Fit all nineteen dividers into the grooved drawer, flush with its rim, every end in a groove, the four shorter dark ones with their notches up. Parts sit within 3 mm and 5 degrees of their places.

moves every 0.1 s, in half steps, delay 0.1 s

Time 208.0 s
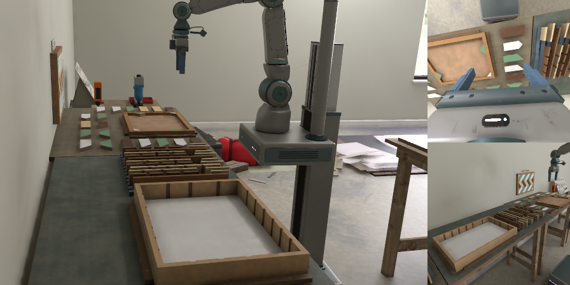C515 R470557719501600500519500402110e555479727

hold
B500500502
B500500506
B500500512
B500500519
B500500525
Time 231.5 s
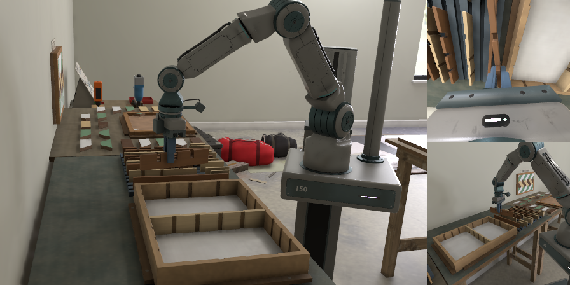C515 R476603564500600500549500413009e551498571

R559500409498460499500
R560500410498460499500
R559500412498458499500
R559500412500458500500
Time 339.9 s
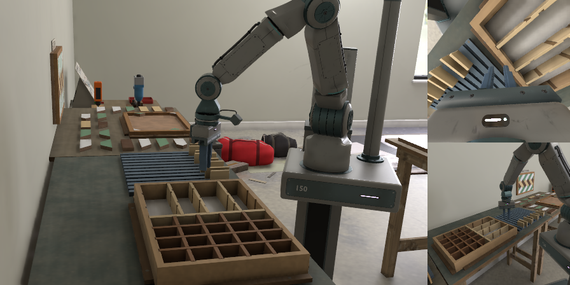C515 R501607569500600500470500405021e568492568

R528502560501458498500
R529504558500458500500
R529506558500460500500
R527512557502460501500
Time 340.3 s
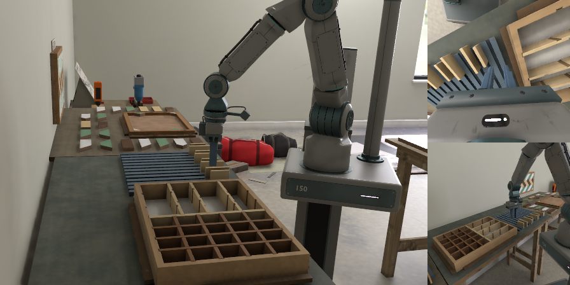C515 R507608581500600499499499400021e569487577

R527518554502460501500
R522522542500468500500
R512526523501482498500
R503522506
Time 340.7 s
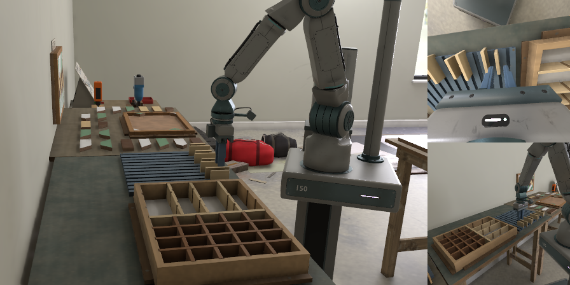C515 R512611591500600500523500403021e568485584

R500512500
hold
hold
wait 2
R500512500499498502500
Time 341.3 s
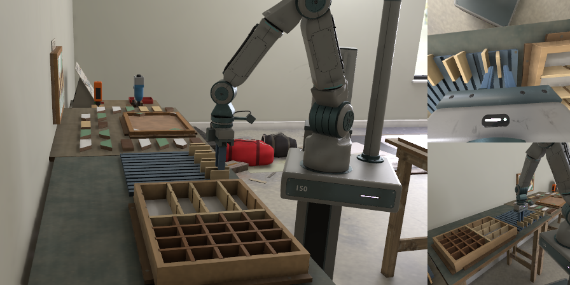C515 R512614591501600500525500403021e566486583

R500526500
R500534500
R500532500
R500526500
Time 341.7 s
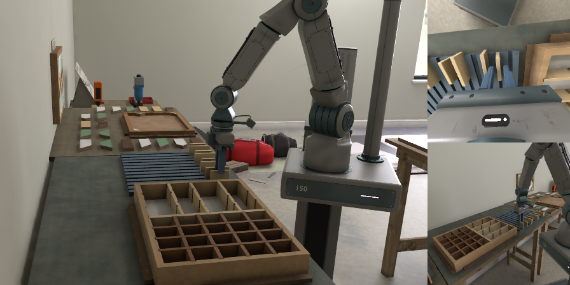C515 R512618591500600500525500403021e563488582

R500520500
R500512500
R501506498
hold
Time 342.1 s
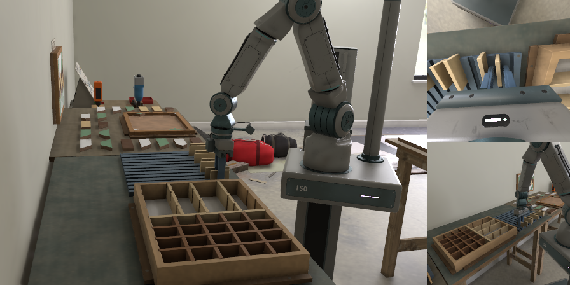C515 R512622591500600500525500403021e559490581

hold
R500500500500500500479
hold
hold
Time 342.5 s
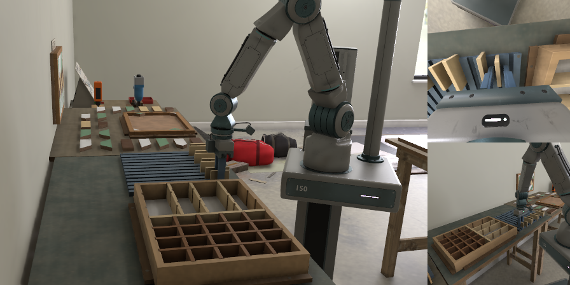C515 R512622591500600500525500403009e559490581

hold
R500496500
R500482500
R500462500
R500436500
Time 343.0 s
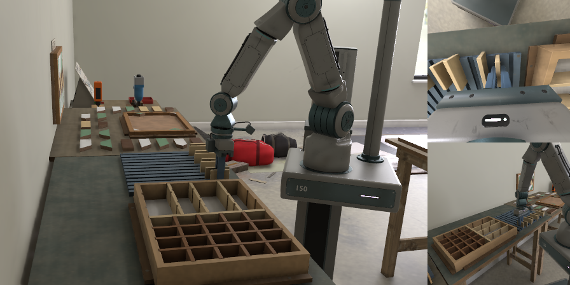C515 R512621591500600500525500403008e560489581

R501420494
R508428466
R517448434
R523470407
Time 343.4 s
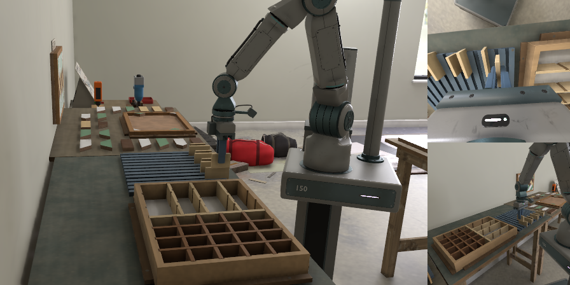C515 R512607588500600500525500403008e572484586

R526482393e532500477
R527492389
R528498387
R527500389
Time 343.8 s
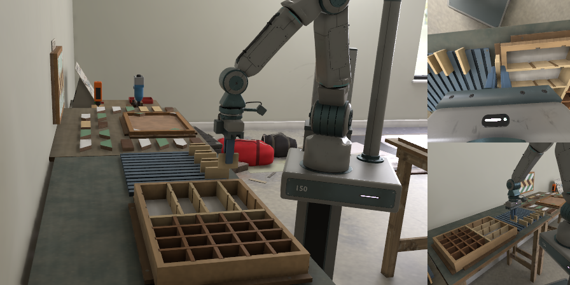C515 R517603568500600501525501403008e579483583

R528502390
R528504390
R526508393
R521516406
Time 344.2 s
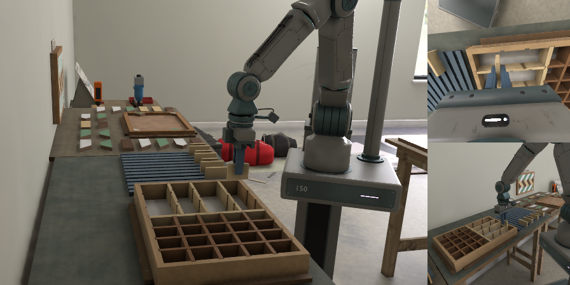C515 R523603546500600501525501403008e582485574

R519520426
R511524456
R504522484
R499516497
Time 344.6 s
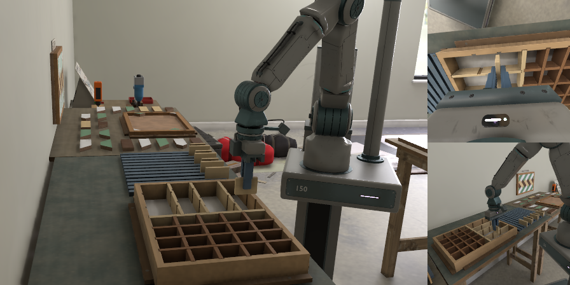C515 R527607530500600501525501403008e583489565

hold
hold
hold
hold
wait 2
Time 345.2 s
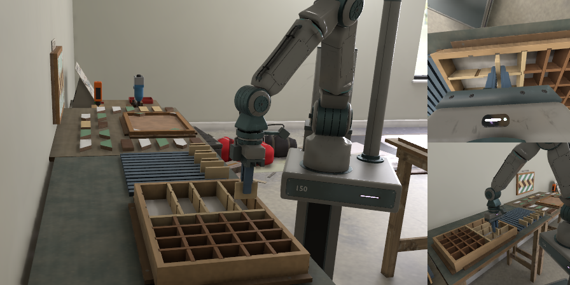C515 R527609530500600500525500403008e582490563

R500506500
R502512501501502498500
R502514501
R500514500
R499520502
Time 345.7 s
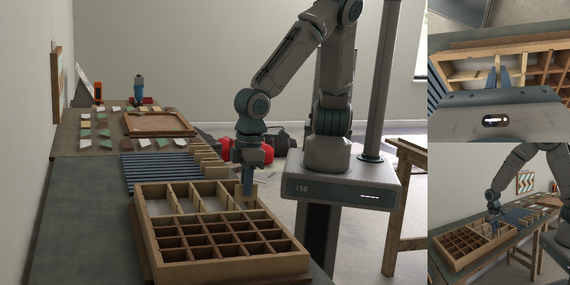C515 R527611530501600501524501403008e581491562

R499526502
R500530500
R500530500
R500530500
